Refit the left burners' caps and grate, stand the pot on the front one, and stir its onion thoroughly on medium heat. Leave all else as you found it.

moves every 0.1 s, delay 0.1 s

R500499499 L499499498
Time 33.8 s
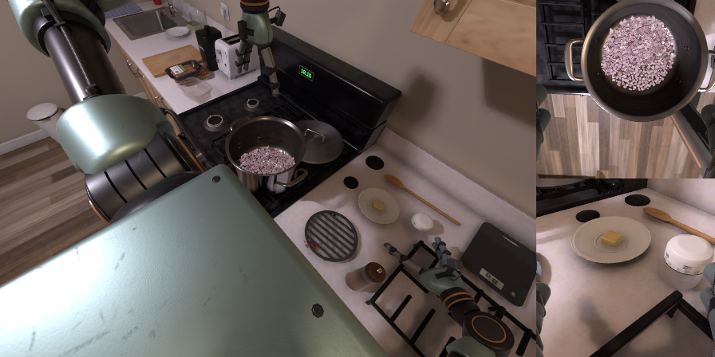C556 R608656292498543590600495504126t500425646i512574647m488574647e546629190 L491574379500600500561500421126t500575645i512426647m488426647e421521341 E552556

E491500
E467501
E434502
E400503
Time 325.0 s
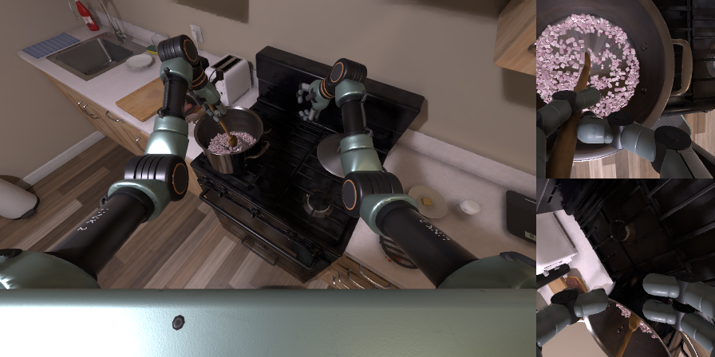C558 R529618406458577548529561426026t500478630i512521631m488521631e554594300 L459617385537592513571481432000t500476618i512471646m488468646e437591302 E500557

R507473514504500512500 L477478482520519487500
R504483508503500508500 L479479482522519490500
R502491503 L480480482523519492500
L480481483524519494500
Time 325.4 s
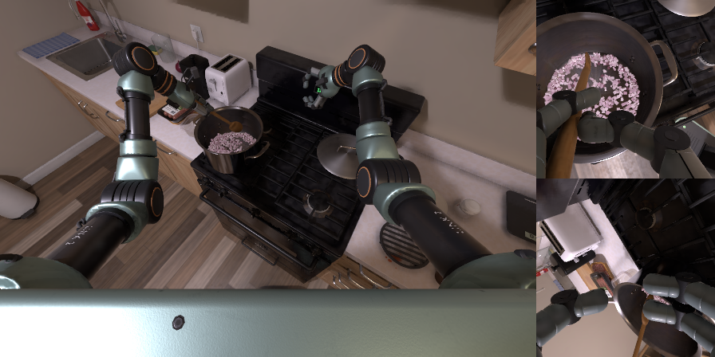C558 R531611410449570551521567429026t500478630i512521631m488521631e559590303 L451609380553581525550494414000t500476618i512471646m488468646e425599296 E500557

L481483485525518495500
L484487488525518496500
L496493498525518498500
L509500510525517500500
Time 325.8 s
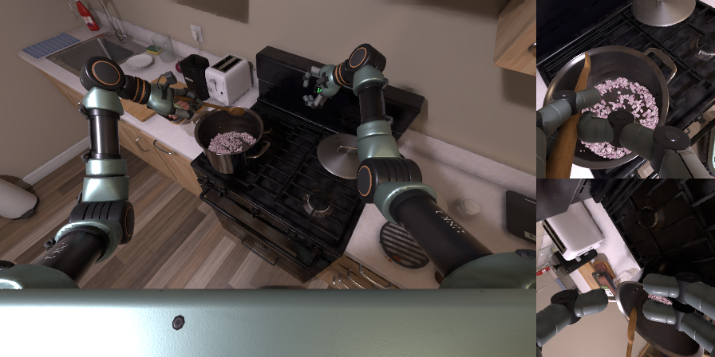C558 R531610411449570551521567429026t500478630i512521631m488521631e559589303 L445603375566567536527523407000t500476618i512471646m488468646e410604286 E500557

L524507520526517502500
L532510526526517503500
L536511527527516504500
L535511525526514506500
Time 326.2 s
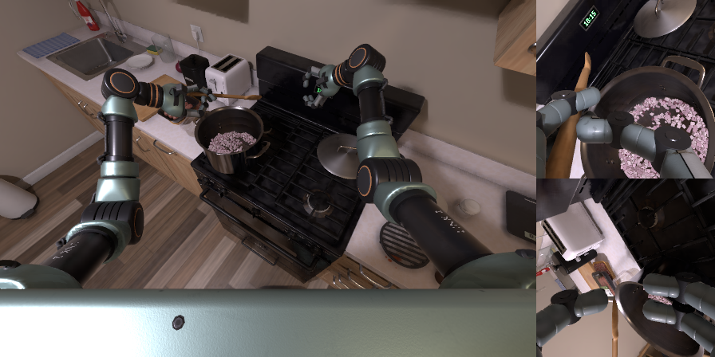C558 R531610411449570551521567429026t500478630i512521631m488521631e559589303 L456606385574553541502560420000t500475618i512471646m488468646e417605287 E500557

L535511523527514507500
L533510521527513508500
L533510520528512509500
L532509520528511510500
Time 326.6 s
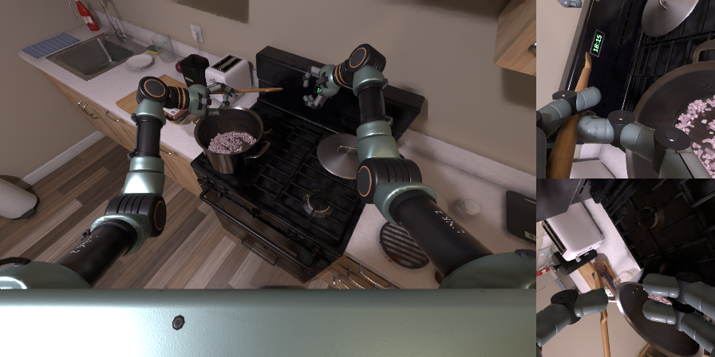C558 R531610411449570551521567429026t500478630i512521631m488521631e559589303 L470611395577545545481584450000t500476618i512471646m488468646e428604291 E500557

L532509518527511511500
L532508517528510512500
L530507515527509512500
L528507514526509513500
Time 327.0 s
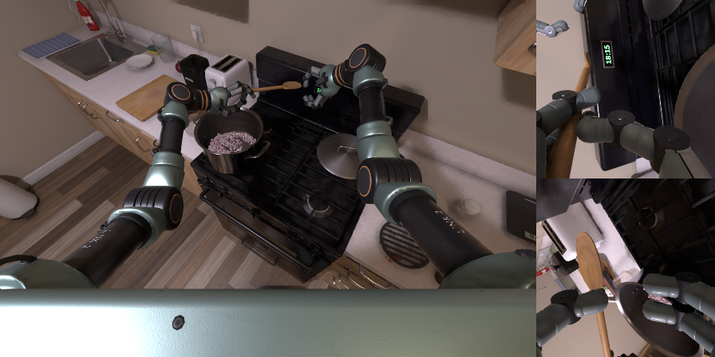C558 R531610411449570551521567429026t500478630i512521631m488521631e559589303 L483615403578539550462592488000t500476618i512471646m488468646e437602294 E500557

L527506513526509514500
R500499498 L525506512526508515500
L524505512526507516500
L522505511526507517500
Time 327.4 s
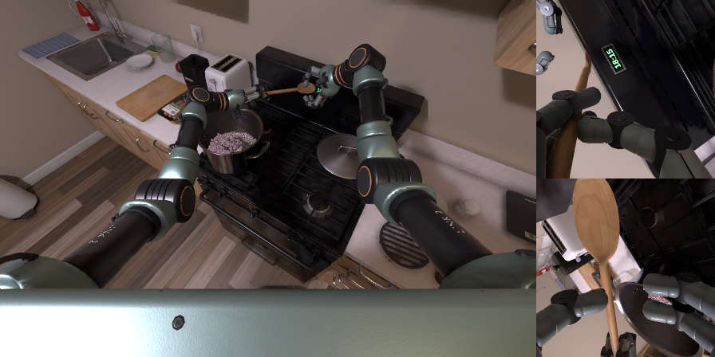C558 R531610411449570551521567429026t500478630i512521631m488521631e559589303 L494618409576536554444579526000t500475618i512471646m488468646e444597298 E500557

L519504510524506516500
L516504508521506515500
L511502505517504512500
L506501502511503508500
